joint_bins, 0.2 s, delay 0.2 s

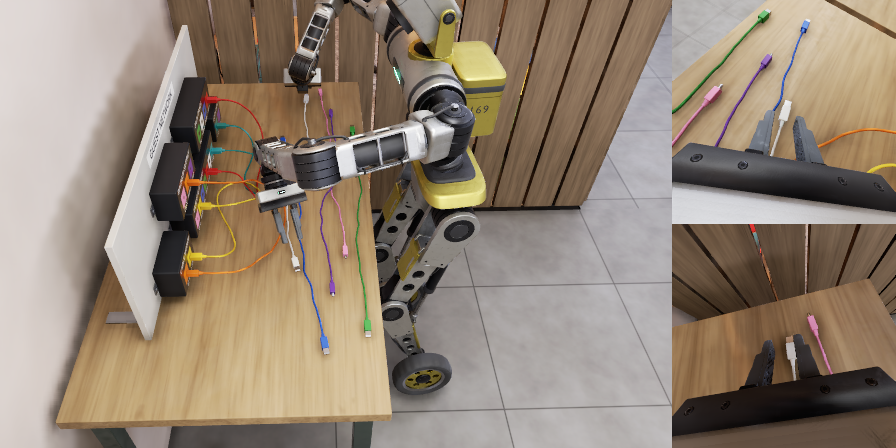R joints 100 68 -131 125 -124 104 -22, 304 -434 66, -8 -71 -70, -99 11 0, 27. L joints 94 21 -120 95 -91 106 -3, 391 221 64, -17 69 -71, 97 24 0, 27. Torso joints 440. Base. Camera 403 1137 1039, -9 -69 -72, -99 13 0

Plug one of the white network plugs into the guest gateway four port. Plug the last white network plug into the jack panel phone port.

117 122 128 120 129 121 138 62 124 133 122 132 117 120 123 50 128 128 128 128
